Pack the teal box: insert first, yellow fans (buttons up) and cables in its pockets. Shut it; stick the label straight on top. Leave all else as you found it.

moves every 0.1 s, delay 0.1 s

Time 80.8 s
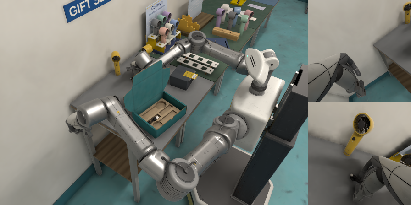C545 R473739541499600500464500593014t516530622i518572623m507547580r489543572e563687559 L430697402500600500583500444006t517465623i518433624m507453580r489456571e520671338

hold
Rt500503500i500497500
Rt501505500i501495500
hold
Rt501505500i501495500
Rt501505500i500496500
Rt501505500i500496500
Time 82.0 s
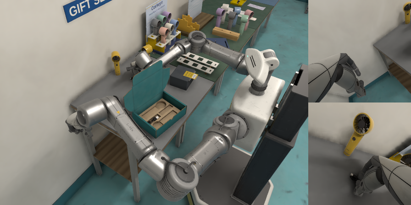C545 R473739541499600500464500593000t518543623i519562624m507547580r489543572e563687559 L430697402500600500583500444006t517465623i518433624m507453580r489456571e520671338

Rt500502499i500498499r500500499
Rt500505498i500496498m500500497r500500497
hold
Rm500500496r500500497
Rm500500497r500500497
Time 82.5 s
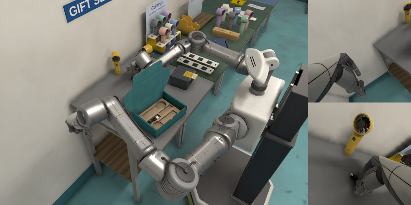C545 R473739540499600500464500593000t519544622i519561623m507547577r489543569e563687559 L430697402500600500583500444006t517465623i518433624m507453580r489456571e520671338

Ri501496499m500500497
Rm500500497r500501498
hold
R501497501
R501491501
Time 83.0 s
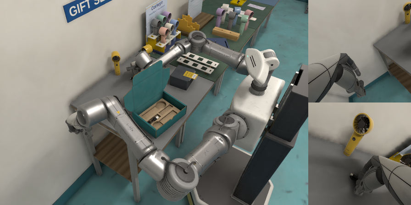C545 R473739541500600500464500593000t519544622i519560623m507547573r489544566e563687559 L430697402500600500583500444006t517465623i518433624m507453580r489456571e520671338

R501481500t500505498i500496498r500501499
R502470500t500506498i500495498m500501499r500501498
R502461503498498501500t500507498i501494497m500501498r500501497
R503455507495496502500t500508497i501493496m500501497e509479505
R507452507493494503500t500508497i501492496m500500497r500501498e515477511
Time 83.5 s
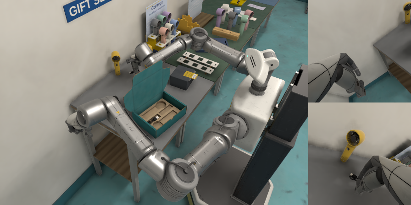C545 R473725541499600497462502592000t519544622i519560624m507548571r489546563e564681559 L430697402500600500583500444006t517465623i518433624m507453580r489456571e520671338

R514451503492492503500t500508497m500500497r500501498e519478515
R524453494492492503500t500508496
R533460485494494502500t500508496
R539466477496496501500t500508496
R541470473497496501500t500508497m500501500e519479509
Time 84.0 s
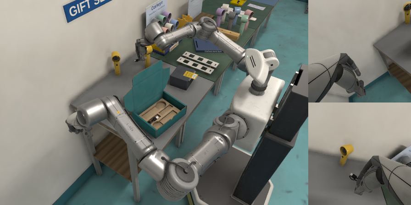C545 R484702538494599485451510586000t519544622i519560624m507548568r489547561e575670567 L430697402500600500583500444006t517465623i518433624m507453580r489456571e520671338

R542473471497497500500t500508497e522470505
R543475471497497500500t500508497e522468502
R544476470t500508496e524465498
R544477469498498499500t500508496e522468496
R543478468498498499500t500508496e517475495
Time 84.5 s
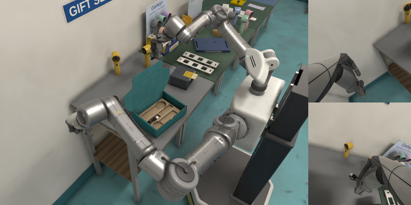C545 R509687521493598481446513583000t519544622i519560624m507549568r489547561e590651570 L430697402500600500583500444006t517465623i518433624m507453580r489456571e520671338

R543480467499497499500t500508497e514477494
R541484464500497499500t500508497e516470487
R539488460500497499500t500508497e513469482
R534497455501496499500t500508497e502477479
R526507452503495499500t500508496
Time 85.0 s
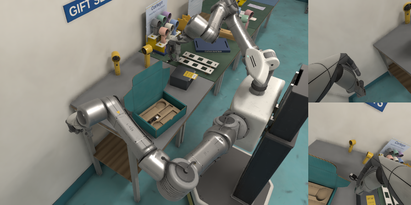C545 R527680503494598480442513580000t519544623i519560624m507549568r489547561e597639566 L430697402500600500583500444006t517465623i518433624m507453580r489456571e520671339

R514519452504494498500t500508496i502492496
R501529455505494498500t500508496
R491537461506494498500t500508497
R483541466506495499500t499507497
R478542471506495499500t500507497
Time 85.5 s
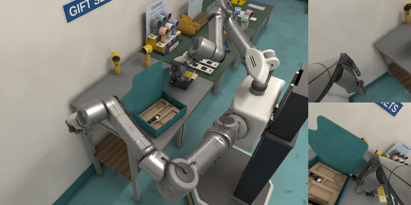C545 R529694480498599490434506575000t519545622i520560624m507549568r489547561e585635550 L430697402500600500583500444006t517465623i518433624m507453580r489456571e520671339

R475543476506496499500t500507497
R476539481506496500500t500507497
R481531485504497500500t500507497
R488518491502498501500t500507497
R496507497t500507497
